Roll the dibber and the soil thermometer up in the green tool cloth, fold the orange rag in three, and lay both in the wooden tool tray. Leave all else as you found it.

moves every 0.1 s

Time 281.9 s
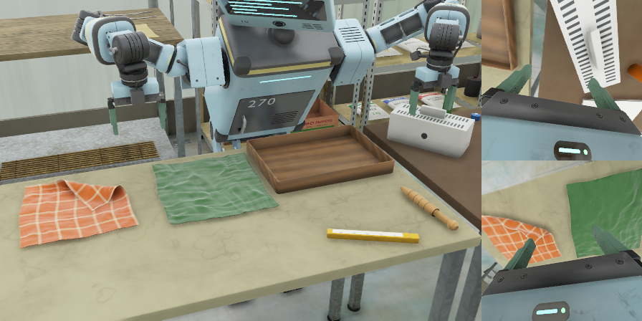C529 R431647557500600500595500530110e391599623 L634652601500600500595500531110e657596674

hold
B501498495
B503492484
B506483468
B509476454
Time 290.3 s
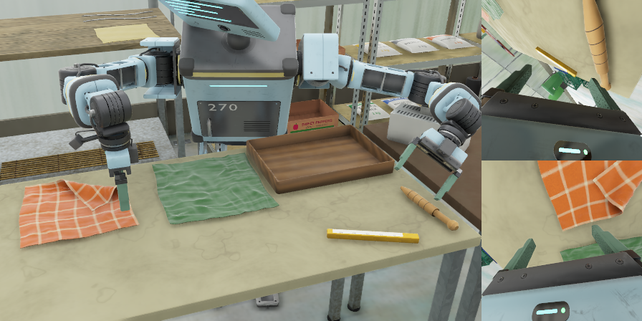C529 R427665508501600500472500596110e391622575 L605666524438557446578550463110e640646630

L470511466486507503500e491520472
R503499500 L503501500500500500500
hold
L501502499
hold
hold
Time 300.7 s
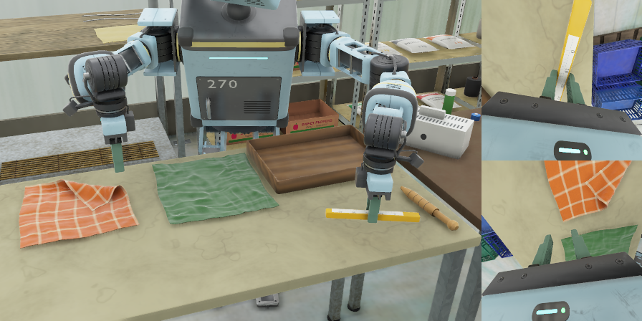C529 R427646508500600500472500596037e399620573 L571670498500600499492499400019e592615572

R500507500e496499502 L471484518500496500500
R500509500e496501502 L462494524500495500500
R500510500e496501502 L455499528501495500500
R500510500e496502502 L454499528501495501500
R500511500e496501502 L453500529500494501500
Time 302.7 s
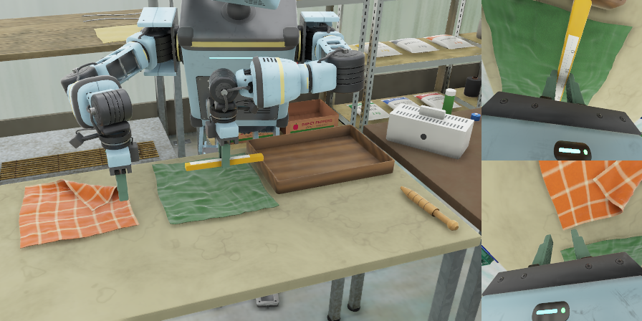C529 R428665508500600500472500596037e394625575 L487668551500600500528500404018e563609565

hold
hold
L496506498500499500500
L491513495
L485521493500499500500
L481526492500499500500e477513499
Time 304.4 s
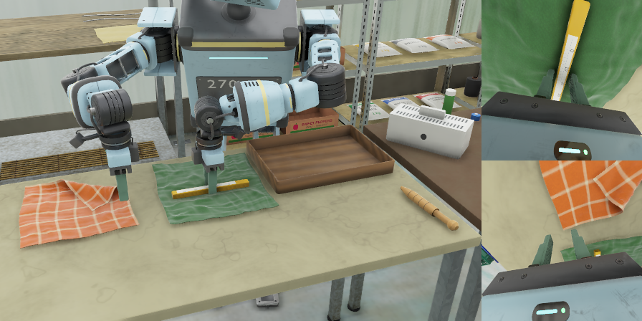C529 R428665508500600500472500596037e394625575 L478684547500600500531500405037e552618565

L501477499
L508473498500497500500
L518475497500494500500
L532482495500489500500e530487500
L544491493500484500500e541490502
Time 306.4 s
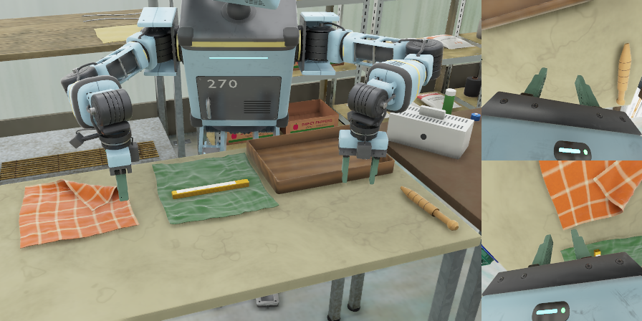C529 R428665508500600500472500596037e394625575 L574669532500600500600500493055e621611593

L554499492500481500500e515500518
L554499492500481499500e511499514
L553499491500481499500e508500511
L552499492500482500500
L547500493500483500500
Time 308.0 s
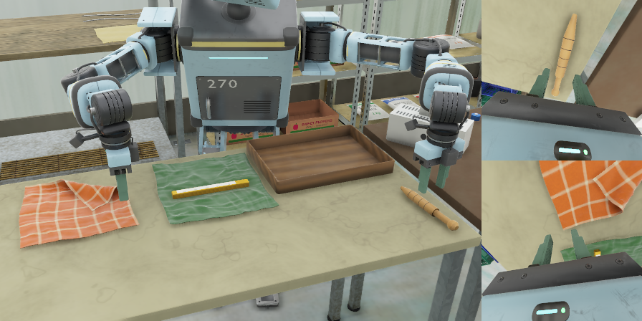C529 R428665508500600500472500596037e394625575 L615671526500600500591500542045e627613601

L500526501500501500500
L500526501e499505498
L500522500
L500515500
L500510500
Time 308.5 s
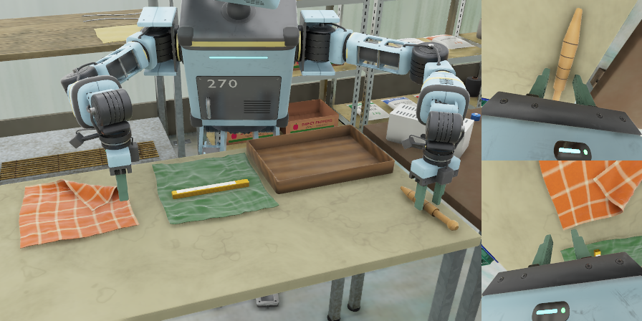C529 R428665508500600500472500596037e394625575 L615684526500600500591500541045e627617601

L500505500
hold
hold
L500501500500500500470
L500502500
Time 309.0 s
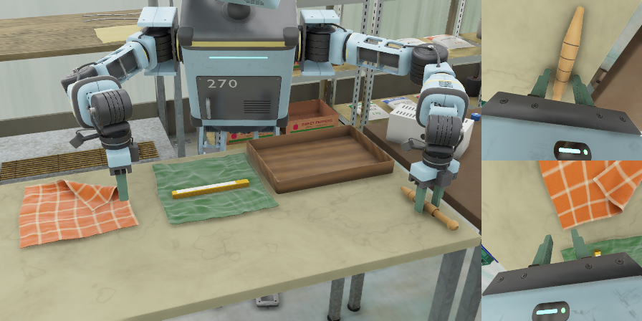C529 R428665508500600500472500596037e394625575 L615685526500600500591500541035e627617601

L500502500
hold
hold
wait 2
L500494500500500500490
L500486500
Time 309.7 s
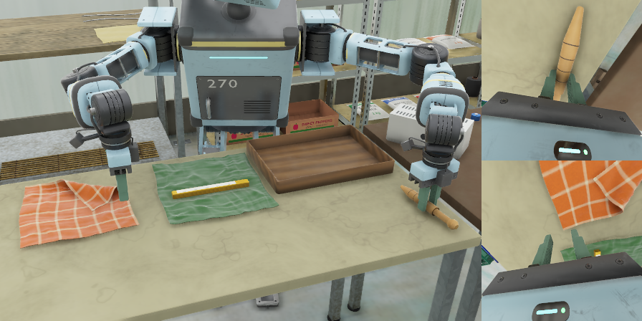C529 R428665508500600500472500596037e394625575 L615684526500600500591500541022e627617601

L500475499
L499467500
L491467501500503500500
L481473502500507500500
L468484502500512500500e497491496
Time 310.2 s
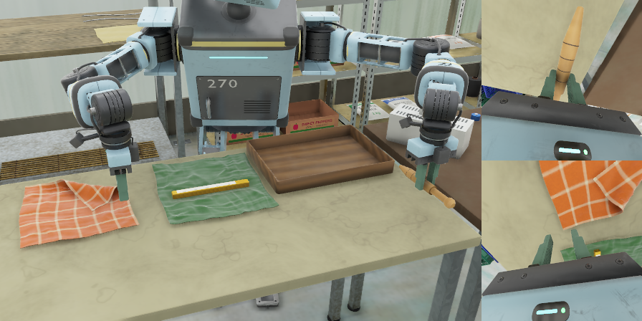C529 R428665508500600500472500596037e394625575 L609669527500600500594500535022e627612601

L458493503500515500500
L452498504500517500500
L450500504500518500500
L449501504500518500500e488497485
L449500504500518500500e485497482
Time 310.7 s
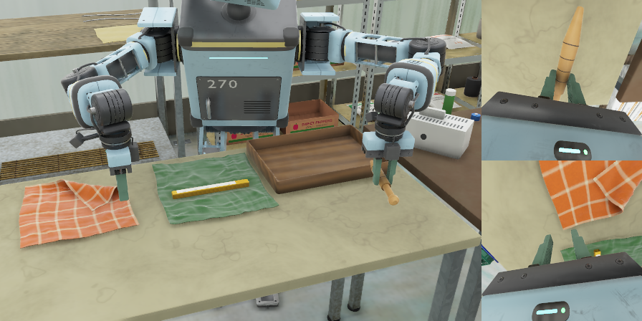C529 R428664508500600500472500596037e394625575 L583668529501600499600499502022e623610595

L450500504501518501500e483497481
L450501504501518501500e481499480
L450500504500518500500e479497480
L449501504500518500500e478499480
L449500504500518501500e476499480
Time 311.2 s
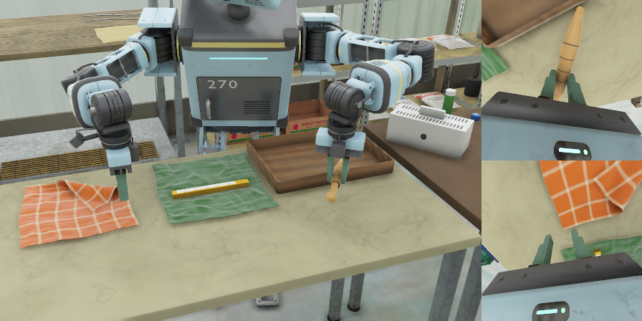C529 R428665508500600500472500596037e394625575 L555668531500600500595500468022e612609584

L450500504500519501500e472499479
L449498503499519501500e469498479
L449501505500518500500e469500481
L450502505500518500500e466502481
L450500504500518500500e464499483
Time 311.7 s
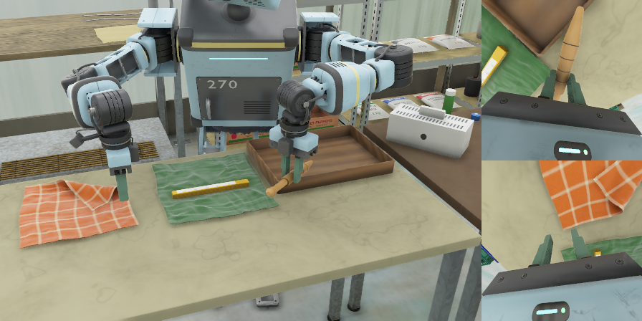C529 R428665508500600500472500596037e394625575 L527668533500600500577500437022e595609574

L450500504500518500500e461500484
L450499504500518501500e460499486
L450501505500518500500
L450500504499518500500
L450500504500518500500
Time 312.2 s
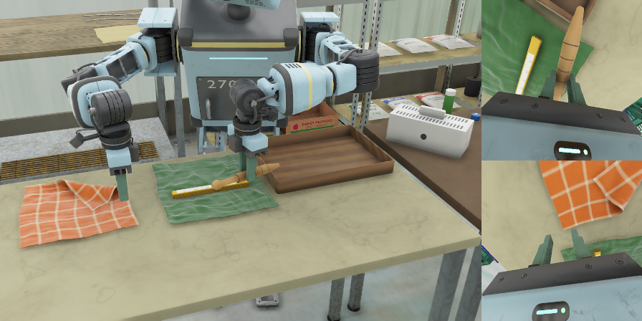C529 R428665508500600500472500596037e394625575 L499668536501600500551500414022e572609566

L451501504500517501500
L458507504500515501500
L467513503500512500500e469507500
L479521501499507500500e478510500
L490527501499503501500e491512500
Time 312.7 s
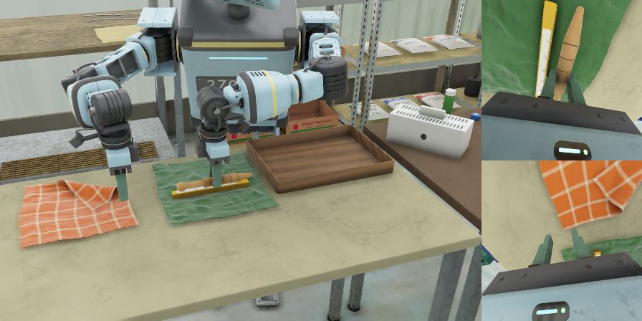C529 R428665508500600500472500596037e394625575 L481676537501600500531500405022e553614565

L498527501500501501500
L500522500
L500516500
L500509500
hold
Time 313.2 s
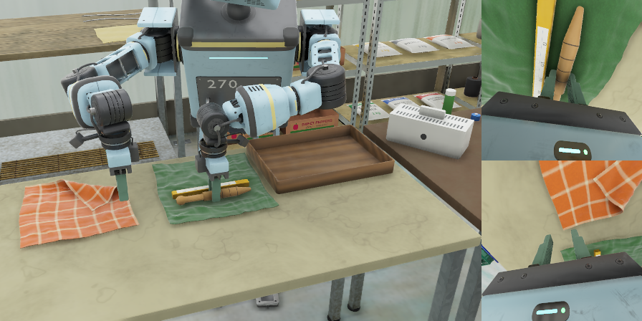C529 R428665508500600500472500596037e394625575 L481685537500600500531500405022e552619565

hold
L500500500
hold
L500500500500500500514
L500498500
L500496500
L500489500
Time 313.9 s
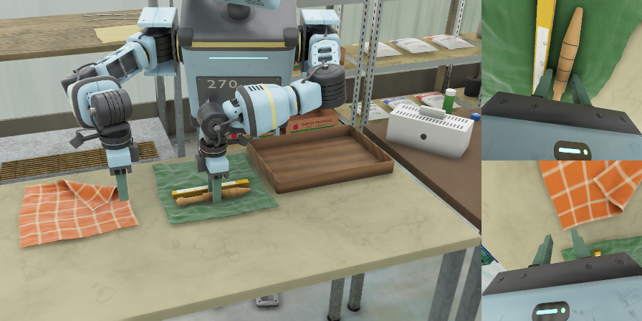C529 R428665508500600500472500596037e394625575 L481684537500600500531500405036e552619565

R501500500 L501481499
R506502501 L505475498
R513504502 L511476496
R524507502500499500500 L522483492e519487500
R535510503 L532493489
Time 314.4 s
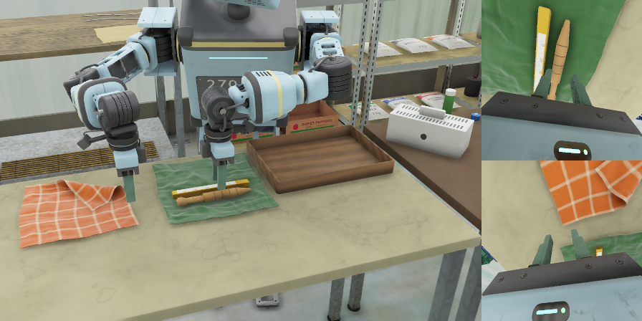C529 R433666508500600500472500596037e397626574 L486673535500600500531500405036e557613565

R544513504 L539500486
R547514504500499500500 L541504485
R546513503 L541505485
R541512503500499500500e526503492 L537504487
R531508503 L528503490
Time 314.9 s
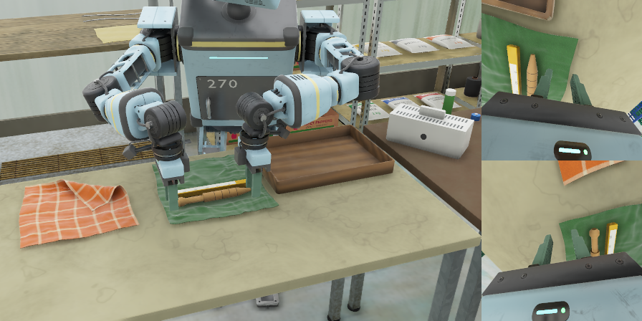C529 R457674510500600500470500595037e411630570 L508674527499600500531500405036e574614566

R519504502 L517502494
R509503501 L507501497500500499500
L502501499
hold
hold
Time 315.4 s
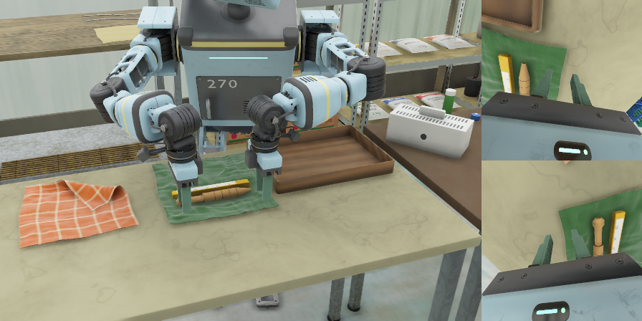C529 R463675510500600500470500595037e414630569 L512675526500600500531500405036e577615567

R499508502 L501507501e500499500
R499518503 L501515502500501500500
R499524503500501500500 L501521503
R499525503 L501523503
R499519502 L501518501
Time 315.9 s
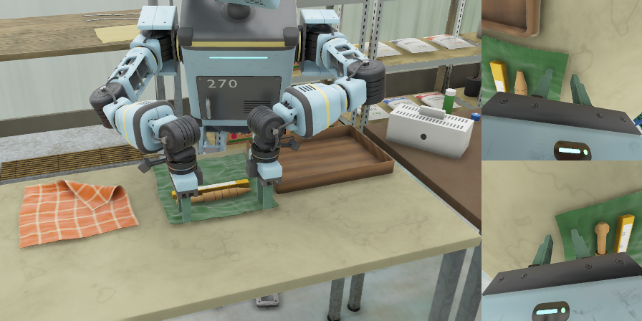C529 R462684512500600500471500596037e413635570 L513683527500600500530500405036e577618567

R500512501 L500512500
R500505500
R500502500
L500501500
hold
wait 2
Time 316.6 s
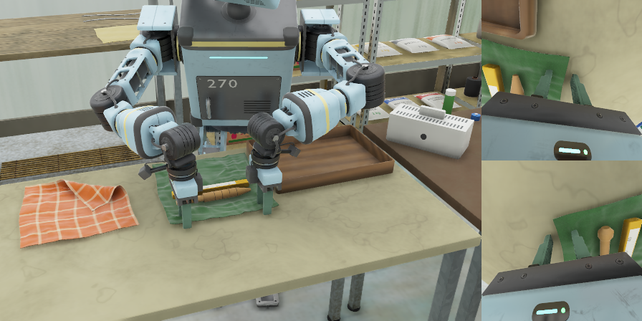C529 R462687512500600500471500596037e413637571 L513686527500600500530500405036e577620567

R500502500
R500503500
R500503500
hold
hold
R499501502500500500463 L499501502500500500464
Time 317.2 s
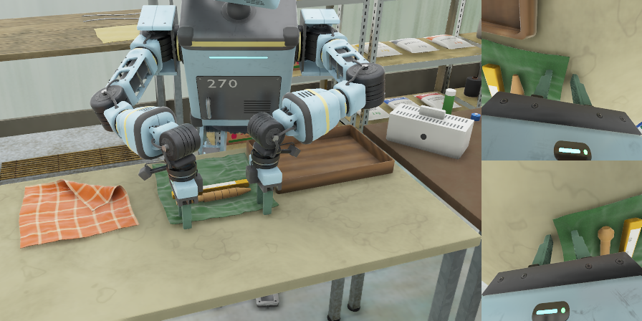C529 R462688512500600500471500596036e413637571 L513686527500600500530500405035e577620567

R499500504 L499501504
hold
hold
hold
hold
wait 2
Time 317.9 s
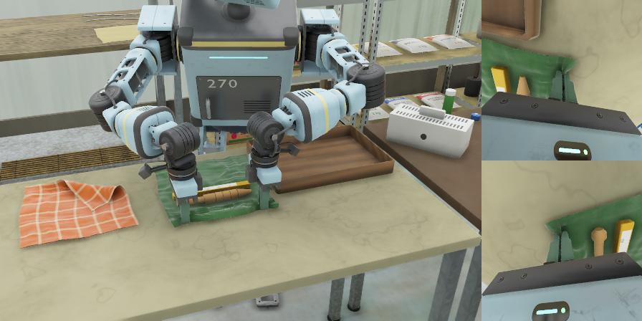C529 R462688513500600500471500596002e412637571 L512686528500600500530500405001e577620567

R499496501 L500497500
R499491502 L500492502
R498485506 L498485506499500500500
R497480510499500500500 L497479510
R495477516498500499500 L495476515498500499500e504483501
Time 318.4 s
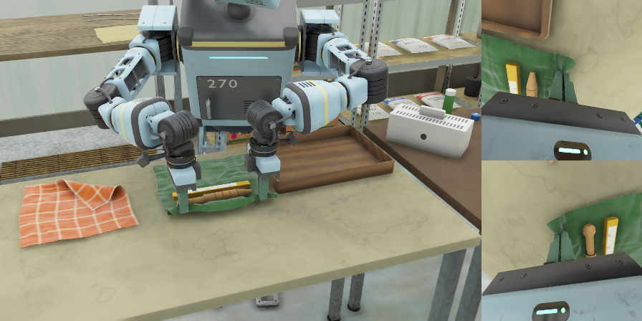C529 R461680516500600498471502596002e409636572 L512679531500600499530499405001e579617567

R493477521497500499500e475493507 L493478521496500499500e504481501
R491481526496500499500 L492481525495500498500
R491485528495500498500 L492484527495500498500
R491494529494500498500 L491492528494500498500
R491500528494500498500 L491499528494500498500
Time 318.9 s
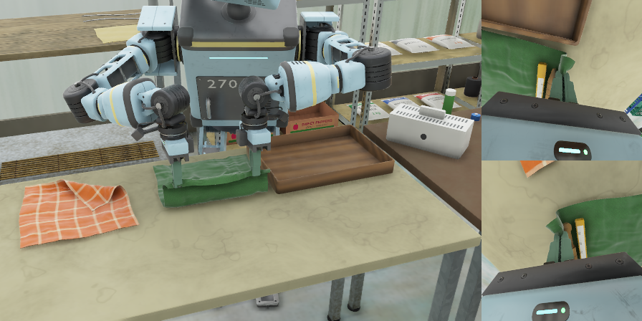C529 R456673531503599488471512595002e394635578 L507671546504599488530488405001e580609568

R492506527494500498500 L491505527494501498500
R492510524494500497500 L492509524493501498500
R493513521495500498500 L493513521494500498500e491499498
R495514517495500498500 L495515517496500499500
R497514512496500498500 L496515513497500499500
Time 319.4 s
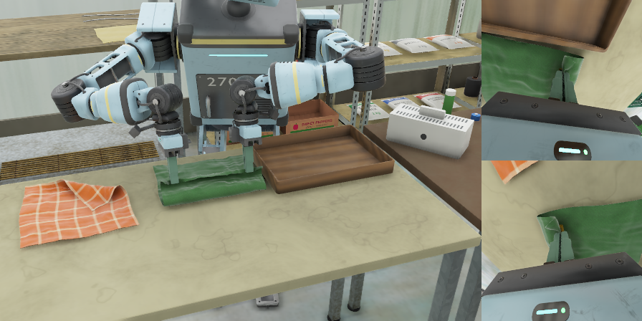C529 R453679542507597477472523593002e382638587 L504678557507597478529477407001e575608567

R497516510498500499500 L497515511497500499500
R498510506498500500500 L497510506
R499507504 L499507504
L500503502499500500500
hold
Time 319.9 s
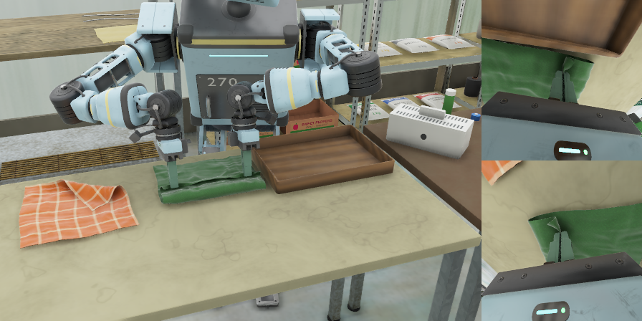C529 R452683545507597476472525592002e379641591 L503682560507597475528474408001e573611566

R500500500
hold
hold
hold
hold
R500500500499500499500
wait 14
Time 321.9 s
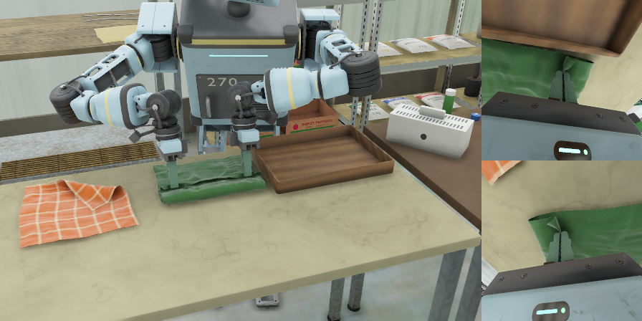C529 R452683545508596475472526592002e379641591 L503682560507597475528474408001e573611567

R500500501500500500516 L500500501500500500516
R499499502 L499500502
R498498506501500501500 L498499506501500500500
R496497511503500501500 L497497511503500500500
R494496519505500502500 L494495519505500501500
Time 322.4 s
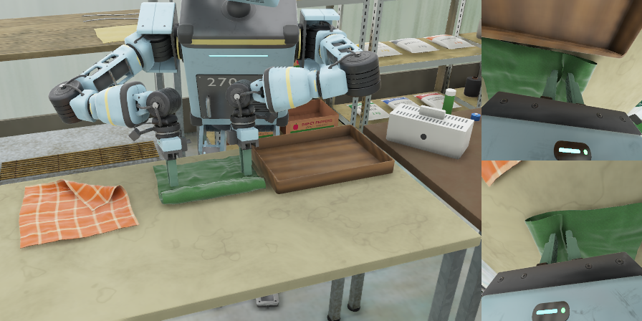C529 R451682547507597477472524593018e378641592 L502681562507597477529476407017e572611566

R491494527506500502500 L490493528506500502500
R488493536508500503500 L488492537508500503500
R487492543510500503500 L486492543510500503500e490501498
R487492544510500503500 L486492543510500503500e488501498
R488493540510500503500 L487492540509500503500e486503499
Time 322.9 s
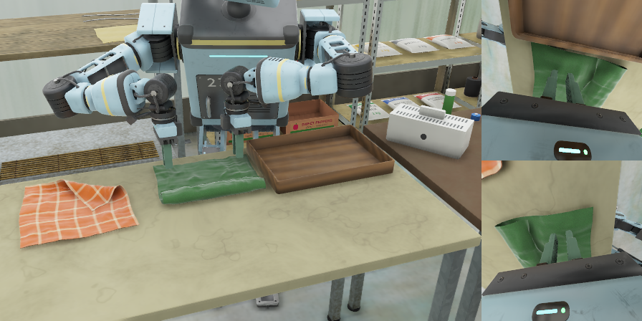C529 R445678567502600492471509595018e373639596 L495677582502600492529492405017e567612566

R491495529508500503500 L490494530507500502500
R494497519505500502500 L493497519505500501500
R497499510 L497499509503500501500
hold
hold
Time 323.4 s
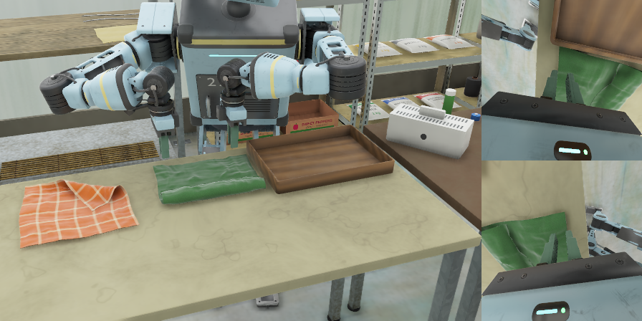C529 R443677577500600499471500596018e371637598 L492675592500600500530500404017e564614565

L500500500
R500501500500500500518e500504498 L500501500500500500518
R501507501 L501507501
R502514502 L502514502
R503520502500501500500 L502520502500501500500
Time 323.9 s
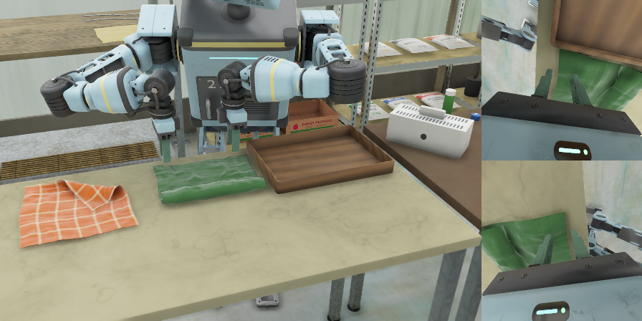C529 R443680577500600499471500596036e371640598 L493678592500600500529500404035e564616565

R503523502 L502524502
R501518501 L501519501
R500511501 L500511500
R500505500 L500505500
hold
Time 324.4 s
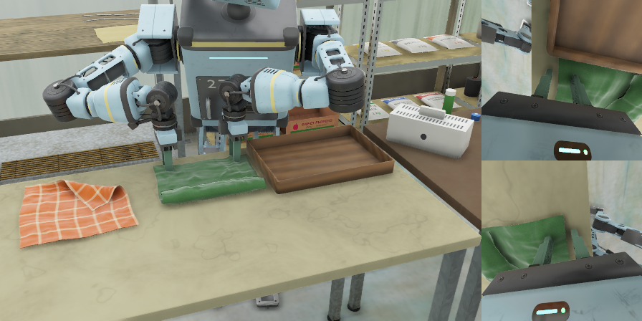C529 R444688578499600500472500596036e371644600 L493687593500600500529500404035e564622565

R500501500
hold
hold
L500502500
L500503500
L500503500
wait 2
R501501498501500500464 L500502498500500500464
R501500497 L501501496
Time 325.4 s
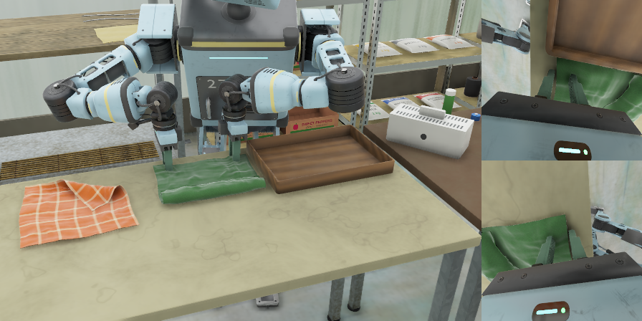C529 R444688577499600500472500596021e371644599 L493687592500600499529499404021e564622565

hold
R500500499500500500500
hold
hold
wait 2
R500496498 L500496499
